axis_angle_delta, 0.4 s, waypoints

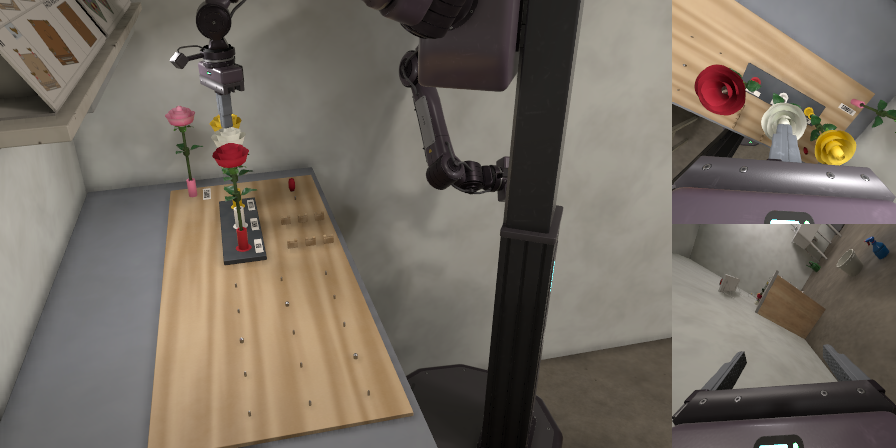R -103 -291 883, -82 -55 -18, -21 57 -79, 110. L 507 218 1150, 0 -1 -100, 86 -51 1, 0. Base. Camera -217 1272 1552, 37 -81 -46, -92 -40 -4

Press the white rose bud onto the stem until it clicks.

right position: 0.1 0.0 0.0; rotation: -0.37 0.93 0.07 0.1
left position: 0.0 0.1 -0.2; rotation: 0.28 0.96 0.06 0.5; gripper: 0.0
base: 0.0 0.0 0.0
